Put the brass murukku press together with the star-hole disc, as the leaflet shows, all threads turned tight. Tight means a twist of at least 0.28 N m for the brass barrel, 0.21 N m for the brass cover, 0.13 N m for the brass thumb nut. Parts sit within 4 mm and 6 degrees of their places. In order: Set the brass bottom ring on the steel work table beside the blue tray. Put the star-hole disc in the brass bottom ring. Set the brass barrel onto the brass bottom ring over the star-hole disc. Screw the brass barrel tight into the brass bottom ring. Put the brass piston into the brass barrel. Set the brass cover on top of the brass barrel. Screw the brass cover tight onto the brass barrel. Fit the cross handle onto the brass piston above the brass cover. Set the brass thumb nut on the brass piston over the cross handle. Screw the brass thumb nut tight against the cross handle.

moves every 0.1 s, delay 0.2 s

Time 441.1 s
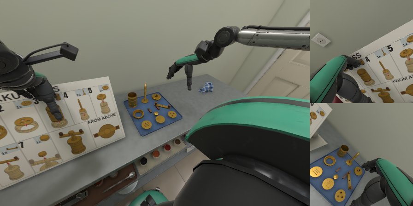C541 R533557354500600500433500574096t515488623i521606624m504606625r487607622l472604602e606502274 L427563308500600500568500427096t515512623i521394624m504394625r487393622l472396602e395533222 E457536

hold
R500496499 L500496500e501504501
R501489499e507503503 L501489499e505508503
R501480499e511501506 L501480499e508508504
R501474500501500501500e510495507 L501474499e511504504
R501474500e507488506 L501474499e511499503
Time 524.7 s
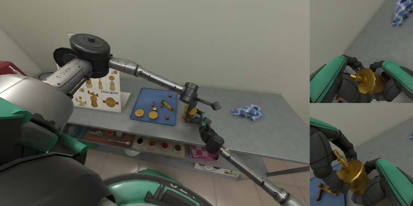C549 R547630336442550564574500567050t515513624i524577625m506578625r490543556l478542551e599587218 L545616335499600500436500423062t515493624i524415625m506417625r490458557l479459552e453534324 E523546

L500500500500536500500
L500500500500532500500
L500499501500527499500
L499500501500525499500e490521501
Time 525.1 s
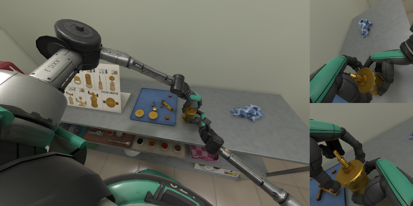C549 R547631336442550564574500567050t515513624i524576625m506578625r490543556l478542551e599587219 L545617335499600500405499470062t515492625i524414625m506416625r490458557l479459552e448527324 E523546

L499500500500524499500e487537501
L498500500500527500500e490543499
L499500500500534500500e500548496
L499500500500542500500
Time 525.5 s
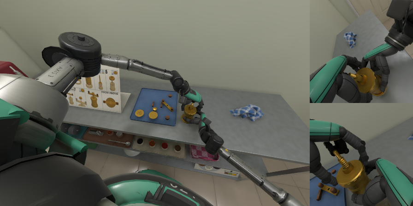C549 R547631336442550564574500567050t515513624i524576625m506578625r490543556l478542551e599587219 L545617335500600500400500506062t515492625i524414625m507416625r490458557l479459552e446533324 E523546

L498500500500548500500
L499501499500552500500t499494500i499505500m500506500
L499501499500551500500
L499500499500545500500
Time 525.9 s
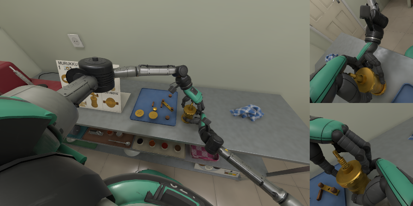C549 R547631336442550564574500567050t515513624i524576625m506578625r490543556l478542551e599587219 L545616336500600500422500563062t515491625i524413625m506415625r490458557l479459552e451548322 E523546

L499500499500529500500
L499500500500513500500
Rt502538490i499481496
hold
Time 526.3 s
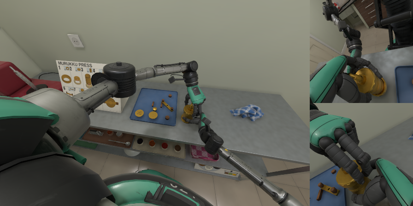C549 R547631336442550564574500567050t515513624i524576625m506578625r490543556l478542551e598587219 L545616335500600500465501594062t514492625i523414625m506416626r490458557l479459552e470551318 E523546

hold
L499499500t501494500i500504500
L499498500t501498500i500502500m500503500
L499497500t500501500i500499500m500499500
L499496500500497500500
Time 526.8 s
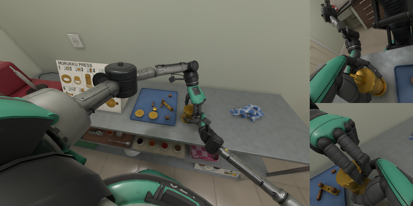C549 R547631336442550564574500567050t515512624i525576625m506578625r490543556l478542551e598587219 L545616335500600500466500594062t514492625i523414625m506416626r490458557l479459552e472551318 E523546

L499493501500486500500t500502500i500498500m500498500
L499492501500473500500t500502500i500498500m500498500e465495511
L499493501500459501500t500504500i500496500m500496500e451494511
L499495500500450500500t501504500i500496500m500494499r500501502l500502502e446492509
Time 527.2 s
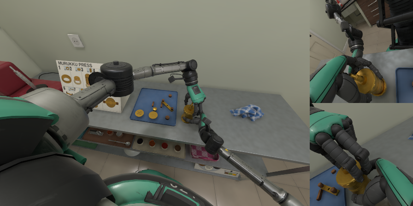C549 R547631336442550564574500567050t515513624i525576625m506578625r490543556l478542551e598587219 L545615336500600500454500589066t514494624i523412625m506413626r490458557l479459552e468550319 E523546

L500496500500448499500m500496499r500502506l500502505e451487506
L501497500500450499500t501502500l500501505e463479504
L501499499500456499500l501500503
L501499499500463499500r500500502l501500502
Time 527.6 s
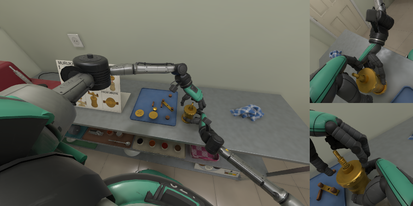C549 R547631336442550564574500567050t515513624i525576625m506578625r490543556l478542551e599587218 L545613336499600501408499539075t514498625i523408625m506408625r490459561l478461555e449546323 E523546

L500499499499467499500r500500502e498472502
L500499499499468500500r500500502l500500502
L500500498499467500500r500500502l500500502
L500500498500465500500r500500502
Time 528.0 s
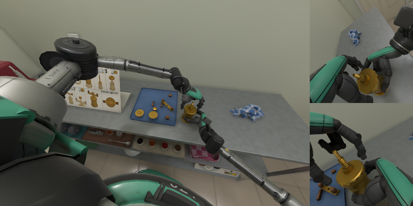C549 R547630336442550564574500567050t515513624i525576625m506578625r490543556l478542551e599586218 L545613336500600500401500487076t515499625i523408625m506408625r490460564l479461558e442536324 E523546

L500500500500464500500
L501499501500457500500
L501500500500449500500e525512500
L501500499500445500500
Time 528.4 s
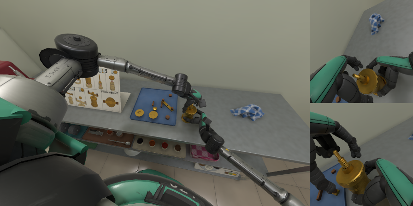C549 R547630336442550564574500567050t515513624i525576625m506578625r490543556l478542551e599587218 L544613335500600499419499441076t515499625i523408625m506408625r490460566l479461560e444534324 E523546

L500500499500444500500
Rt504538490m499482495 L500502499500443501500e547515492
L500504499500444501500
L500506498500450501500
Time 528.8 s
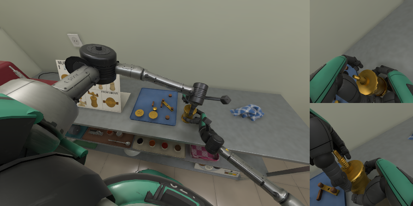C549 R547630336442550564574500567050t515513624i525576625m506578625r490543556l478542551e599587219 L545613336501600500485500401076t515499625i523408625m506408625r490460566l479461560e456540323 E523546

L499507497499458501500e536516486
L499505498499474501500e522507491
L500501499500490501500
hold
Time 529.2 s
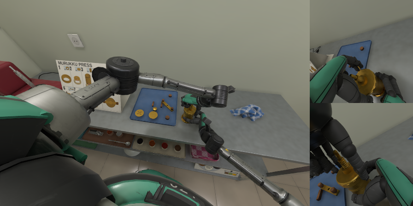C549 R547631336442550564574500567050t515513624i525576625m506578625r490543556l478542551e599587218 L545615336501600500550500413076t515499625i523408625m506408625r490460566l479461560e473547318 E523546

hold
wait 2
Lt500496500i500505500m500505500
Lt500490500i500510500m500511500
Lt500489500i500512500m500512500
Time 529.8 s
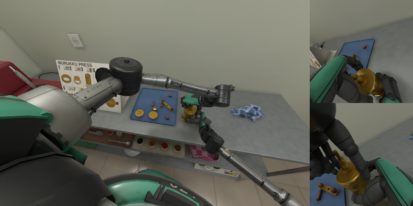C549 R547631336442550564574500567050t515513624i525576625m506578625r490543556l478542551e599587218 L545615335500600500553500415076t515499625i523408625m506408625r490460566l479461560e476547317 E523546

L500500500t500498500i500512500m500512500
Lt501498500i500501500m500499500
Lt501490500i500501500m500500499r500500498l500500498
L500500499t501483500i499503500m500502499r500500497
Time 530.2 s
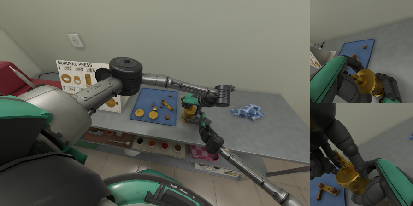C549 R547631336442550564574500567050t515513624i525576625m506578625r490543556l478542551e599587218 L545615336500600500553500415063t514496624i524418626m506418626r490460566l479461560e476547317 E523546

Li499505500m500505499l501500497
Lt501484499i499508499m500507499r500500497
L499501501r500500497l501499497
L499501501500506500500r500500497
L499501500500518500500r500500497l500500498
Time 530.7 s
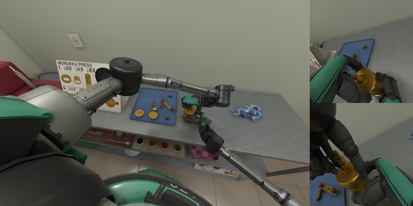C549 R547631336442550564574500567050t515513624i525576625m506578625r490543556l478542551e599587219 L545615335500600500553500415062t515493625i523416626m506417625r490460563l479461557e475547317 E523546

L500501501500533500500r500500497l500500498
L500501501500546500500e465486513
L500501501500553500500i500507500r500499498l500499498
L499501501501556500500e455484510
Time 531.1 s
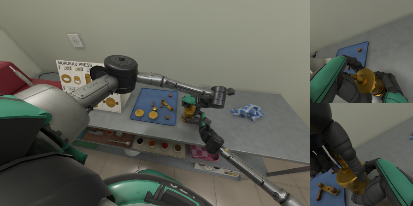C549 R547631336442550564574500567050t515513624i525576625m506578625r490543556l478542551e599587219 L545615336500600500531500405061t515493624i523417625m506418625r490460559l479460554e470546320 E523546

L499501501501557499500
L499501500500557499500r499499499l500499499e460485503
L499501500500553500500
L500500500500546500500e483484500
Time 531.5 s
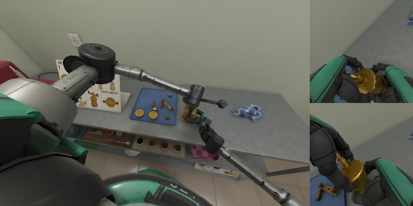C549 R547630336442550564574500567050t515513624i525576625m506578625r490543556l478542551e599587219 L545615336500600500455500411061t516493624i524417625m506418625r491459557l479459552e453539324 E523546

L500500500500540499500t498485499r500499499e494479500
L500500500500536499500
L499500500500532499500
L500500501501529500500
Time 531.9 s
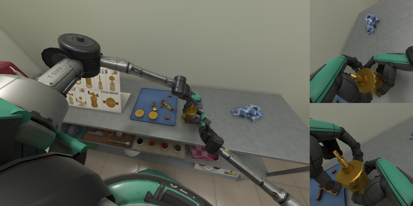C549 R547631336442550564574500567050t515513624i525576625m506578625r490543556l478542551e599587219 L545616335499600500409499459061t516492624i524416625m506417625r490458556l478458551e445532324 E523546

L499500501501528500500e495526500
L499500500500531500500e494541498
L499500500499537500500e502549495
L498500500499543499500
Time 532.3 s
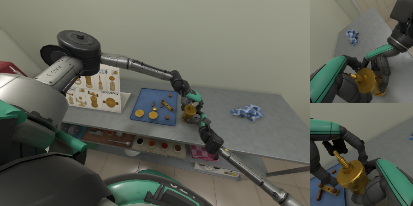C549 R547631336442550564574500567050t515513624i525576625m506578625r490543556l478542551e599587219 L545616336499600501400499501061t516492624i524416625m506417625r490458556l478458551e445534324 E523546

L498501500500549499500
R501499499 L499501499500553500500
L500501499500551500500
Ri497480495 L499500499500544500500
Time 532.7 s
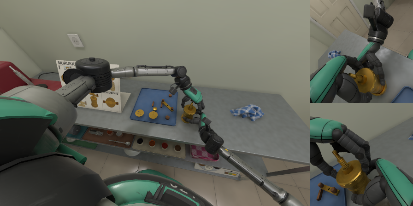C549 R547631336442550564574500567050t516513624i525576625m506578625r490543556l478542551e599587219 L545616336500600500417500556061t515491624i524415625m506416625r490458556l478458551e451549322 E523546

L499500499500528500500
L499500499500512500500
hold
hold
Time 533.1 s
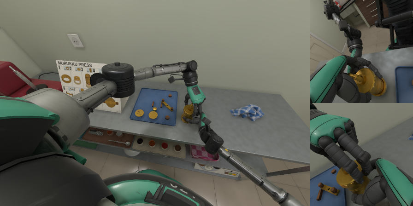C549 R547631336442550564574500567050t515512624i524576625m506578625r490543556l478542551e598587219 L545616335500600500464500593061t514491624i524415625m506415625r490458556l478458551e470551318 E523546

L499499500t501489500
Lt501496500i500503500m500503500
Lt501500500i500499500m500499500
L499498500500498500500t500501500
L499495501500486501500t500502500i500498500m500498500e482496506
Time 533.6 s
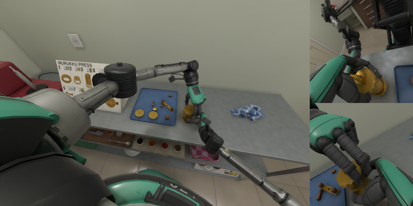C549 R547631336442550564574500567050t515512624i524576625m506578625r490543556l478542551e598587218 L545616335500600500466500594062t513492624i524415625m506415625r490458556l478458551e471551318 E523546

L500492501500473501500t500502500i500498500m500498500e465496509
L500492501500459500500t500505500i500496500m500496500r500500501e451495511
L500494500500450499500t501506500i500494500m500495500r500502503l501502503e445494509
L499497499500448499500t501504500i500496500r500502506l501502506e449491505
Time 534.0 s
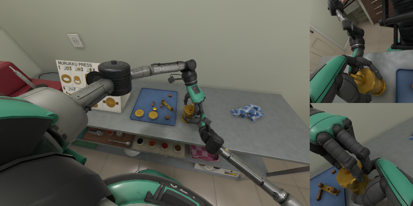C549 R547631336442550564574500567050t515513624i524576625m506578625r490543556l478542551e599587218 L545614336499600500449499586067t513494624i524411625m506412625r490458556l478458551e464550320 E523546

Rt503538490 L500498499500450499500t502502500i500499500m501498500r500501504
L501498499500455499500m501500500r500500503l500500502
L501499499499460499500t501500500r500500502l500500502e486478502
L500499499499463499500r500500502e491485501
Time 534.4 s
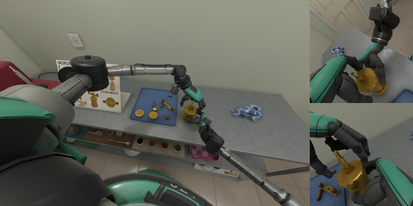C549 R547631336442550564574500567050t515513624i524576625m506578625r490543556l478542551e599587218 L545613336499600501405499531077t514499624i524407625m506407625r490460561l479461556e445546323 E523546

L500499499499464500500r500500502
L500500498500463500500r500500502l500500502
L501500499500461500500r500500502
L501500500500456500500r500500502
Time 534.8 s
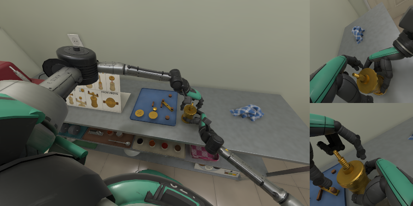C549 R547631336442550564574500567050t515513624i524576625m506578625r490543556l478542551e599587218 L544613336499600500403499477077t515499624i524407625m507407625r490459564l479461558e440540323 E523546

L501500500500450500500
L500500500500446500500e533514499
L500500499500444501500
L500501499500443501500
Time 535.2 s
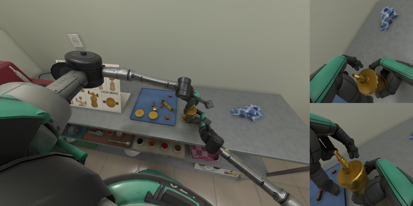C549 R547631336442550564574500567050t515513624i524576625m506578625r490543556l478542551e599587218 L545613335500600499435500424077t515499624i524407625m507407625r490460566l478461560e445545323 E523546

L500503498500443501500e551516488
L499505498500448502500
L499506498500455502500
L499506498499469501500
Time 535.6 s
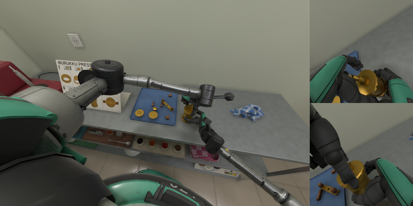C549 R547630336442550564574500567050t515513624i524576625m506578625r490543556l478542551e599587218 L545614336501600500510500400077t515499624i524407625m507407625r490460566l478461560e463551320 E523546

L500503498500485501500
hold
L499500500500500500500
hold
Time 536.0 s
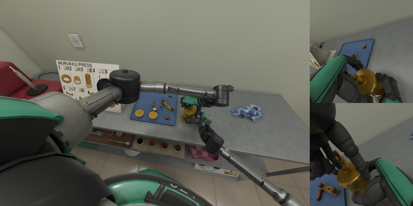C549 R547631336442550564574500567050t515513624i524576625m506578625r490543556l478542551e599587218 L545616336500600500553500415077t515499624i524407625m507407625r490460566l478461560e474556316 E523546

Lt500499500
Lt500493500i500506500m500506500
Lt500488500i500512500m500512500
Lt500488500i500512500m500512500
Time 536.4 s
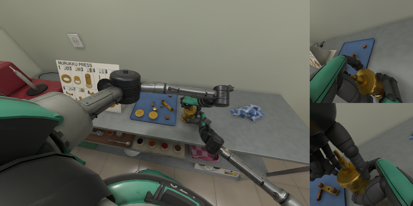C549 R547631336442550564574500567050t515513624i524576625m506578625r490543556l478542551e599587218 L545616336500600500553500415076t515499624i524407625m507407625r490460566l478461560e474556316 E523546

Lt500501500i500512500m500512500
Lt500495500i500501500m500499499
Lt501488500i499502500m500500499r500500498l501500498
Lt501480500i499502500m500501499r500500497
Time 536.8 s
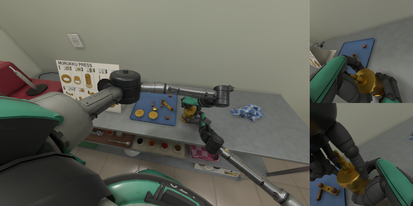C549 R547631336442550564574500567050t515513624i524576625m506578625r490543556l478542551e599587219 L545616336500600500553500415062t515495624i524417626m507418626r490460566l478461560e474556316 E523546

Li499505499m500504499l501500497
Lt501483499i499508499m500506499r500500497
Lr500500497l500500498
L499500501500508500500r500500497l500500498e494495504
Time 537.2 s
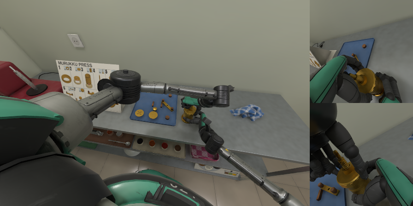C549 R547631336442550564574500567050t515513624i524576625m506578625r490543556l478542551e599587219 L545616335500600500553500415062t515493625i524416625m507417625r490460563l479461557e474556316 E523546

L500500501500522500500r500500497l500500498
Rt502537490m500482495 L500500501501536500500
L499500501501547500500r500499497l500499498e462486514
L499500501500554500500
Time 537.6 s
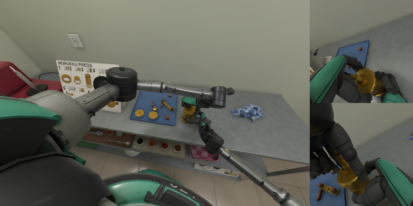C549 R547631336442550564574500567050t515513624i524576625m506578625r490543556l478542551e599587219 L545616335500600500535500406061t515493624i523416625m507417625r490460560l479460554e471554317 E523546

L499500501500557500500e453483510
L500500501501557499500t499484499i500508500r499499498l500499498
L499500501501556499500e461484504
L499500500500552499500
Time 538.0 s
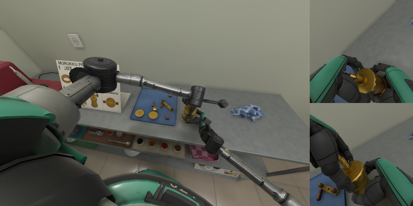C549 R547631336442550564574500567050t515513624i524576625m506578625r490543556l478542551e599587219 L545616335499600500460499408061t516493624i523416625m507417625r490459557l479459553e454548322 E523546

L499500500500546500500e484481502
L500499501500542499500
L499499501500538499500
L499499501500535499500
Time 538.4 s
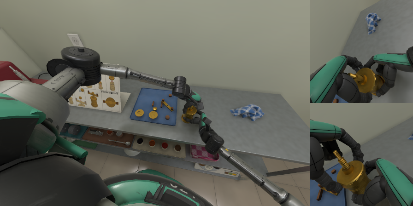C549 R547630335442550564574500567050t515513624i524576625m506578625r490543556l478542551e599587218 L545616335499600500410499457061t516492624i524415625m507416625r490458556l478459551e443541323 E523546

L499499501500533499500
L500499501500535500500e505523497
L500499500500540500500e510537494
L499499500499545499500
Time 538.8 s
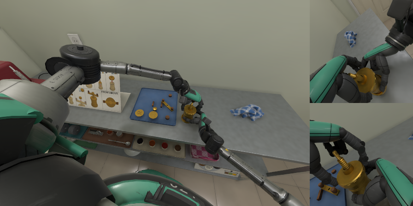C549 R547630336442550564574500567050t515513624i524576625m506578625r490543556l478542551e599587219 L545616335499600500400499506061t516491624i524415625m507416625r490458556l478459551e443540324 E523546

L499500500499549499500
L499500499500553499500
L500500499500550500500t499487499i499511499m499509499r500499500
L500499499500542500500
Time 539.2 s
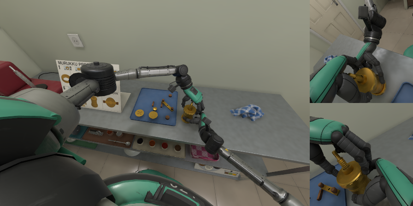C549 R547630336442550564574500567050t515513624i524576625m506578625r490543556l478542551e599587219 L545616336500600500424500565061t515491624i524414625m507415625r490458556l478459551e452552322 E523546

L499499499500526500500
hold
hold
hold
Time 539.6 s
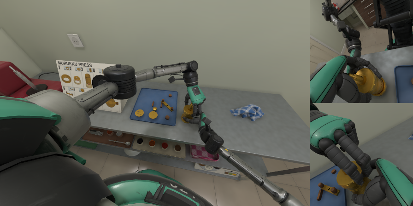C549 R547630336442550564574500567050t515512624i524576625m506578625r490543556l478542551e598587219 L545616335500600500465500594061t513492624i524415625m506416625r490458556l478459551e470552318 E523546

Lt502489500i499507500m500506499
L500498500t501496500i500503500m500502500
L500498500500500500500t500501500i500499500m500499500
L499497500500498500500t500501500i500499500m500499500
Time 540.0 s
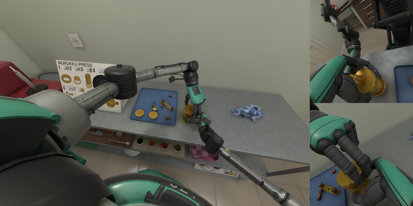C549 R547630336442550564574500567050t515513624i524576625m506578625r490543556l478542551e599587219 L545616335500600500466500594061t513492624i524415625m506416625r490458556l478459551e471552318 E523546

L499494501500486500500t500502500i500499500m500499500e482496507
L499492501500472500500t500503500i500498500m500499500
L499493501500458500500t500505500i500496500m500496500r500500501l500500501
L499495501500450500500t501505500i500495500m500494499r500500503l500500503
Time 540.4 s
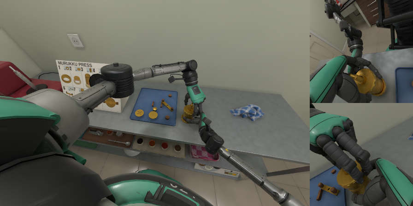C549 R547631336442550564574500567050t515513624i524576625m506578625r490543556l478542551e599587219 L545615336500600500454500589066t513494624i524412625m506412626r490458556l478459551e468552319 E523546

L500497500499449500500m500496500r500501503l500501503e452492505
L501498498499452499500r500502507l501502505
L501499498500455499500t501500500m501500500l500501503
L500499498500459499500t501500500r500500504l500500503
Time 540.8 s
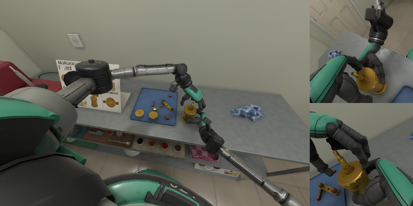C549 R547630336442550564574500567050t515513624i524576625m506578625r490543556l478542551e599587218 L545613336499600500409499541076t514499624i524408625m506407625r490458559l478459554e449550322 E523546

L500499499499461499500r500500502l500500502e488491500
Rt503538491 L500500499499461500500r500500502
L500500499500459500500l501500501
L501500499500458500500l501500501
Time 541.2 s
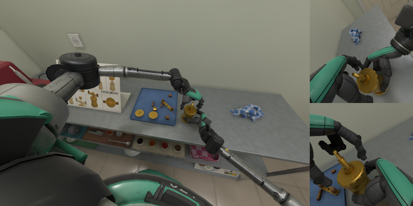C549 R547631336442550564574500567050t515513624i524576625m506578625r490543556l478542551e599587219 L545613336499600500402499483076t515499624i524407625m507408625r490459565l478460558e440545323 E523546

L501500500500453500500
L500500500500447500500
L500499499501444500500l500501501e536515498
L500500499501444501500
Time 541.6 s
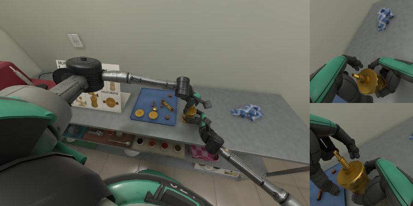C549 R547631336442550564574500567050t515513625i524576625m506578625r490543556l478542551e599587218 L545614336500600499431499427076t515499624i524407625m507408625r490460566l479460559e442548322 E523546

L500502499500444501500
L500504499499444501500e550515487
L499506498499449502500e546512485
L499506498500458502500e538511484
